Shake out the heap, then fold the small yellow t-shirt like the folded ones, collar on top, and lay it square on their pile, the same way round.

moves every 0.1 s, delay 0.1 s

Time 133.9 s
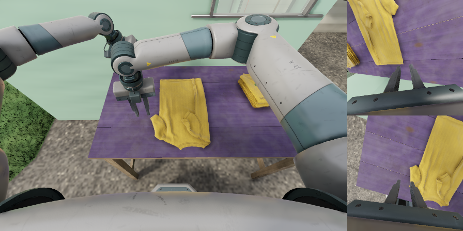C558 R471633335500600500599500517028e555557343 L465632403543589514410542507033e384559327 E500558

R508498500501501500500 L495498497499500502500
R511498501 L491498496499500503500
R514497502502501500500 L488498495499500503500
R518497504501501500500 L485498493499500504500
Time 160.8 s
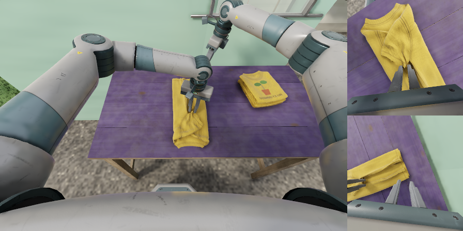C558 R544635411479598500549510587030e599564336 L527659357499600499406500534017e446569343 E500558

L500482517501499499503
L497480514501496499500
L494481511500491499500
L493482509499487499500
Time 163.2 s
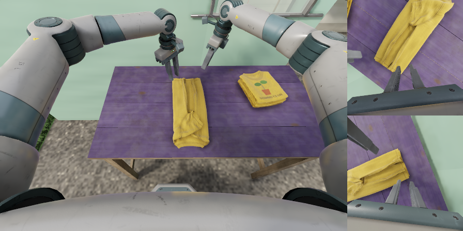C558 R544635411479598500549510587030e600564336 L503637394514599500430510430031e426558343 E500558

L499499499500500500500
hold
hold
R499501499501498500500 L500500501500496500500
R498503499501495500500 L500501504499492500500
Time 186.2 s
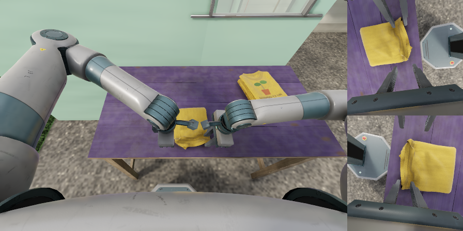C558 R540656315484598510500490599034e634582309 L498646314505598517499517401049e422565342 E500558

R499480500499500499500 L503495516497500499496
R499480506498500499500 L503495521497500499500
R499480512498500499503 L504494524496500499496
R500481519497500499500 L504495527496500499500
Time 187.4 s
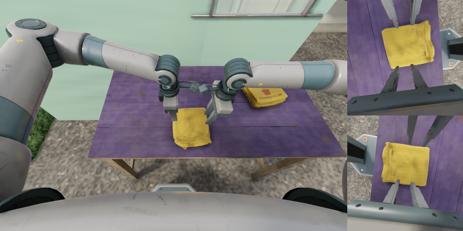C558 R540644338488599503500497600037e630569317 L504644343509600503500503400038e415559341 E500558

R499503535498500499500 L503502528
R499503531499500499500 L503503525499500499500
R500503528e489497509 L502502521499500500500
R500502523 L502502517
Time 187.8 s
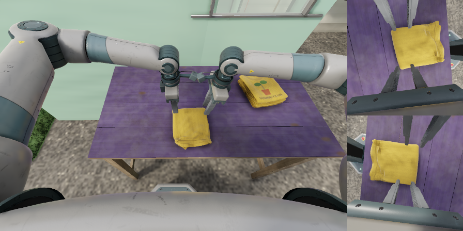C558 R540645350489599500500500600037e626569320 L505645352510599500500500400038e417560341 E500558

R500502518 L501501513
R500501511 L501501507
L500500503
hold
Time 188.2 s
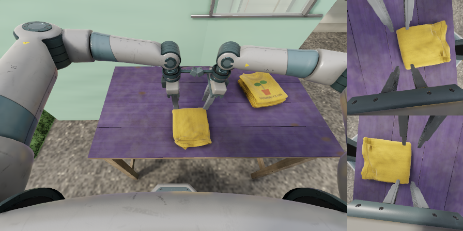C558 R540646356489599500500500600037e625568322 L506646357510600499500500400038e418560341 E500558

hold
hold
R499501499 L499501498
R499504499 L499504497
R499507498 L499507495
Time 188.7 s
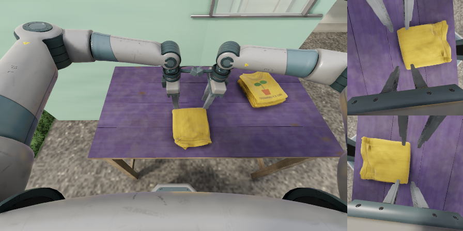C558 R540646357489599500500500600037e624569322 L506646357510600500500500400038e418561341 E500558

R499511498 L500511495
R498514498 L500514495
R498518498 L500518495
R499520499 L500520495
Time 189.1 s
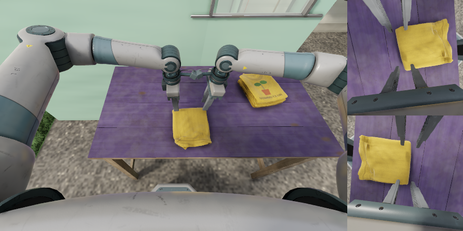C558 R540650357489599500500500600037e624571322 L506650356510600500499500400038e418564341 E500558

R499522498 L499522495e503512499
R499522498 L499522497
R499520499 L499521498
R500517499 L500517498
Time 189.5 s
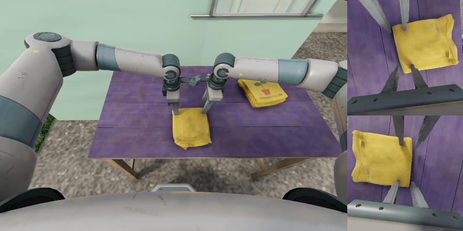C558 R540658356489599500500500600037e623576321 L506658355510600500500500400038e419568341 E500558

R500513499 L499513498
R500508499 L499507499
hold
hold
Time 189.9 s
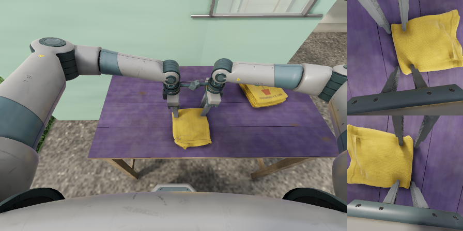C558 R540662357489599500500500600037e623577321 L506662355510599500500500400038e419570341 E500558

hold
hold
hold
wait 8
R500502498500500499494 L499502497500500500493
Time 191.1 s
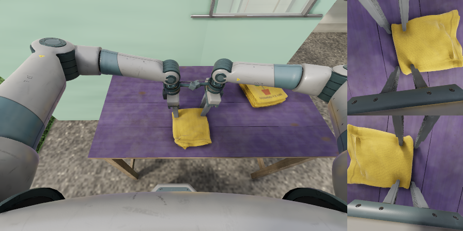C558 R540662357489599500500500600037e623577321 L506662355510599499500499400038e419570341 E500558

R500501496500500499487 L499502496500500500486
R500501496 L499502496
R500502495500501500490 L499502495501500500490
R500502494500500500490 L499502494501500500490
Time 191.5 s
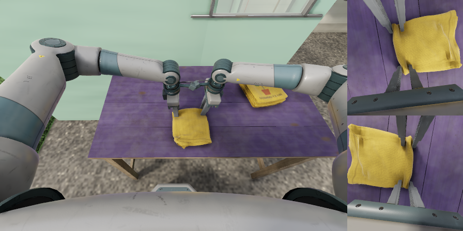C558 R540662356489599500500500600015e623577321 L506662354510599499500499400015e419570341 E500558

R500502493500500500495 L499502494501500500495
R500502493 L499502494500500500500
R500502493500500499494 L499502494500500500494
R500502493500500499494 L499502493499500500494
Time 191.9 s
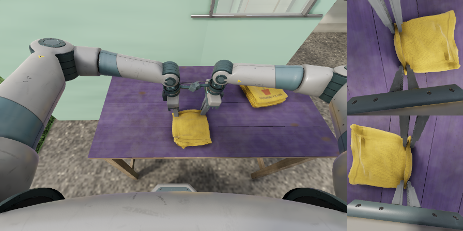C558 R540662354489599500500500600006e623578320 L506662352511599500500500400007e419570341 E500558

R501502493 L499503492
R501502494
R501502495
hold
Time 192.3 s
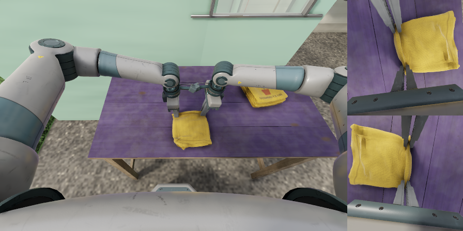C558 R540662353489599501500499600006e624578320 L506662351511599500500500400007e418570340 E500558

hold
hold
R500499498 L499499497501500501500
R500496497500500500500 L499496497
R500491497501500500500 L499491496502500500500
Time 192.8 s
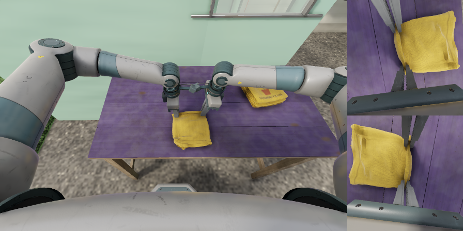C558 R540661353489599501500499600006e624578320 L506661351510599501500501400007e418570340 E500558

R501486497502499500500 L499486497502499500500
R500480496 L499480496
R500476495502499500500 L499476495502499500500
R500472494502499500500 L499473493502499500500
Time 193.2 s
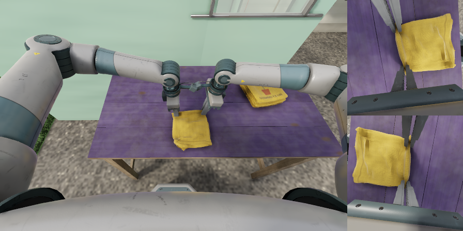C558 R540656352489599503499497600006e626575319 L506656349510599503501503400007e417567341 E500558

R499470492503499500500e504483501 L499470492503499500500
R499467490503499500500 L499467490
R499465488503499499500 L500465488503499500500e498477502
R500463486503499500500 L499463486503499501500e499475502
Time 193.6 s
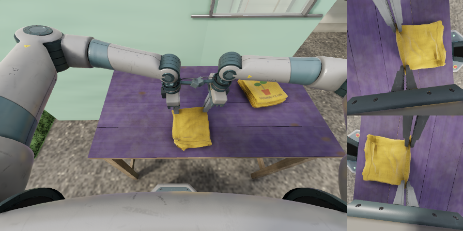C558 R540645349489599506498493600006e628569319 L506645347510599506502506400007e416560341 E500558

R500462485503499500500 L500462485503499501500e500474502
R500461484502499500500e504486499 L500461484503499500500e501474501
R499460483502499500500e505480500 L500461483502499500500
R499459483502499500500 L499460483502498500500
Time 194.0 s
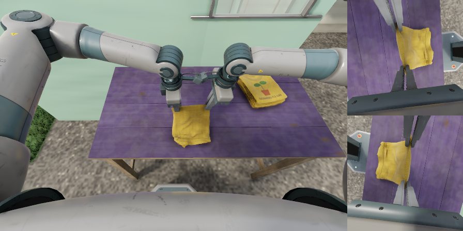C558 R540632344488599509497490599006e630563319 L506632342510599510503510401007e416551342 E500558

R499458484503499500500 L499458484502498500500
R500459485503499499500 L499459484503499500500
R500460486503498500500 L499460486503499501500
R500461488 L500461488
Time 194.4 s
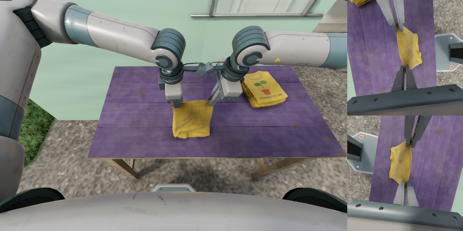C558 R540618339488598513495486599006e631554318 L506618337510599514505513401007e417541342 E500558

R499462490502499500500 L500461491502499500500
R499464493 L500464492502499500500
R499466495502499499500 L499466495502499500500
R499469498e499478500 L498469498502499500500
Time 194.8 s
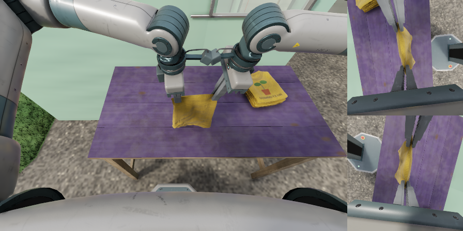C558 R540607336488598515495484599006e632548318 L506607334509598516506515401007e417534341 E500558

R499472500502499500500 L499472499
R499476501 L499476501
R499480501 L499480501501500500500
R499484502 L499484502
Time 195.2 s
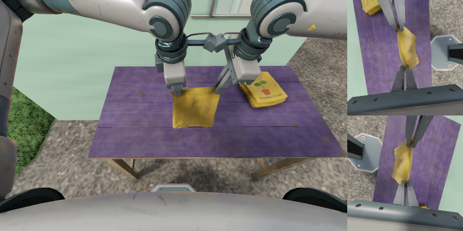C558 R540597337488598517494482598006e632540318 L506597335509598517506517402007e417527339 E500558

R499488501 L499488501
L499493501
R499496500
hold
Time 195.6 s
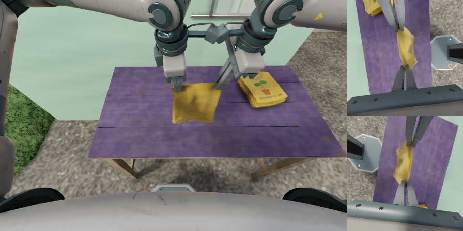C558 R540594337488598516493483598006e631539318 L506594335509598518506517402007e417525339 E500558

hold
hold
hold
hold
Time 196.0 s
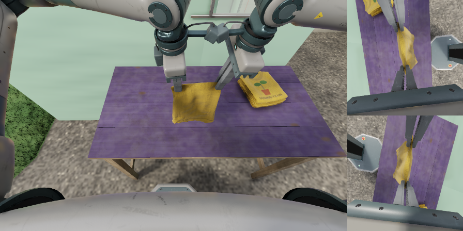C558 R540594337488598516494483598006e631539318 L506594335509598518506517402007e417525339 E500558

hold
hold
hold
hold
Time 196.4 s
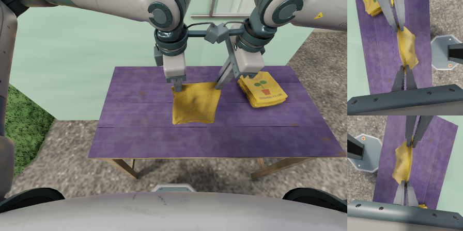C558 R540594337488598516493483598006e631539318 L506594335509598518506517402007e417525339 E500558

hold
hold
hold
hold
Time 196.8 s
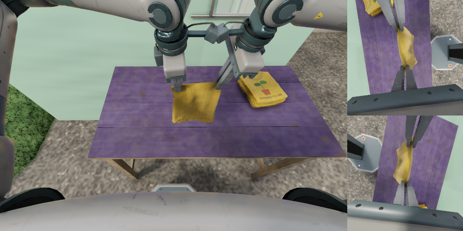C558 R540594337488598516494483598006e631539318 L506594335509598518506517402007e417525339 E500558

hold
hold
hold
hold
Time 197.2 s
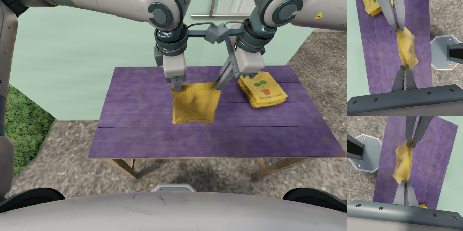C558 R540594337488598516494483598006e631539318 L506594335509598518506517402007e417525339 E500558

hold
hold
hold
B500497500
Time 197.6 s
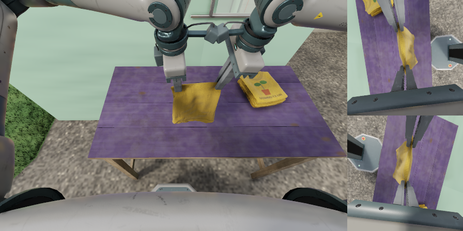C558 R540594337488598516494483598006e631539318 L506594335509598518506517402007e417525339 E500558

B500490500
B500480500
B500470500
B500461500
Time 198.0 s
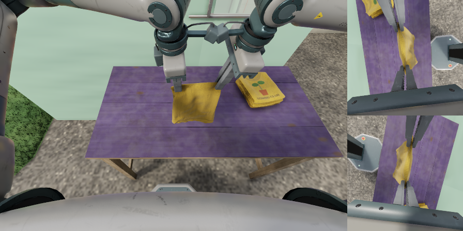C558 R540594337489598516493483598006e631539318 L506594335510598518506517402007e417525339 E500558

B500453499
B500446499
B500440500
B500436500
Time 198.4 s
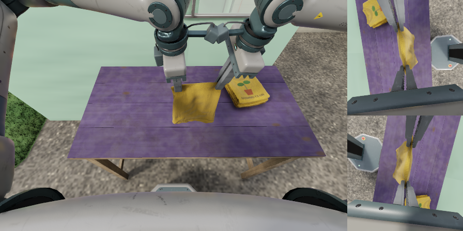C558 R540594337488598516493483598006e632539318 L506594335510598518506517402007e417525339 E500558

B500433500
B500430499
B500429499
B500430499
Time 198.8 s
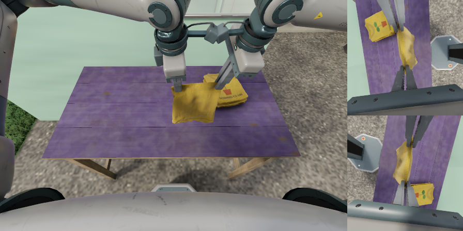C558 R540594337488598516493483598006e631539318 L506594335509598518506517402007e417525339 E500558

B500432500
B500435500
B500439500
B500445499
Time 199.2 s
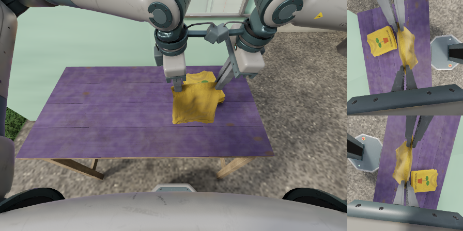C558 R540594337488598516494483598006e627539318 L506594335509598518506517402007e413525339 E500558

B500452499
B500461499
B500469500
B500478500
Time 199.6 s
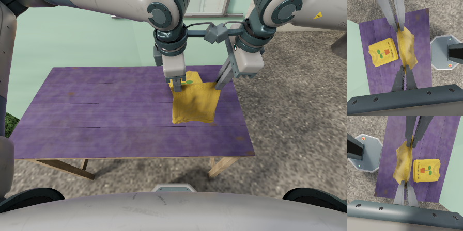C558 R539594337488598516494483598006e630539318 L505594335509598518506517402007e415525339 E500558

B500487500
hold
hold
hold
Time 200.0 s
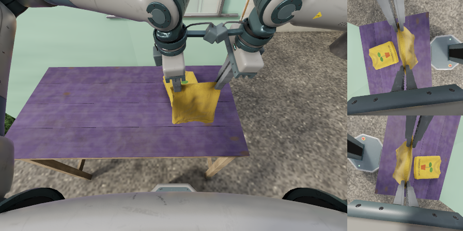C558 R539594337488598516493483598006e630539318 L505594335509598518506517402007e416525339 E500558

hold
hold
hold
hold
